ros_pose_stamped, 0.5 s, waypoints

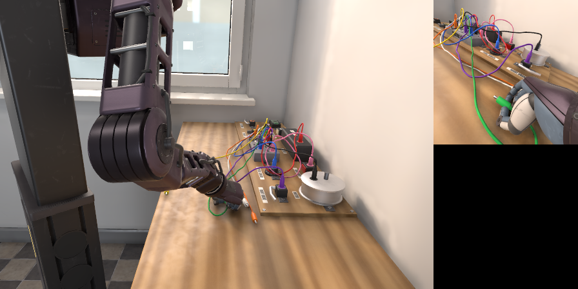R 265 -157 -3, 17 40 -90, 91 -41 -1, 2, tips 15 29 88, 16 50 89, 5 36 59, -8 34 52, -18 33 48. Base. Camera -185 -641 420, 60 71 -36, 77 -64 3
pose: {position: {x: 0.2648, y: -0.1573, z: -0.0031}, orientation: {x: -0.818, y: -0.529, z: -0.187, w: 0.124}}
gripper: {position: 0.0017}
thumb: {thumb_x: 0.0146, thumb_y: 0.0289, thumb_z: 0.0877}
index: {index_x: 0.0157, index_y: 0.0498, index_z: 0.0889}
middle: {middle_x: 0.0054, middle_y: 0.0365, middle_z: 0.0586}
ring: {ring_x: -0.0079, ring_y: 0.0338, ring_z: 0.0524}
little: {little_x: -0.0178, little_y: 0.0334, little_z: 0.0477}
base: {forward: 0.0000, left: 0.0000, turn_left: 0.000}

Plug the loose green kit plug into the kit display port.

pose: {position: {x: 0.2646, y: -0.1573, z: -0.0029}, orientation: {x: -0.820, y: -0.527, z: -0.186, w: 0.123}}
gripper: {position: 0.0157}
thumb: {thumb_x: 0.0143, thumb_y: 0.0196, thumb_z: 0.0913}
index: {index_x: 0.0137, index_y: 0.0588, index_z: 0.0922}
middle: {middle_x: 0.0054, middle_y: 0.0362, middle_z: 0.0628}
ring: {ring_x: -0.0080, ring_y: 0.0338, ring_z: 0.0553}
little: {little_x: -0.0178, little_y: 0.0329, little_z: 0.0496}
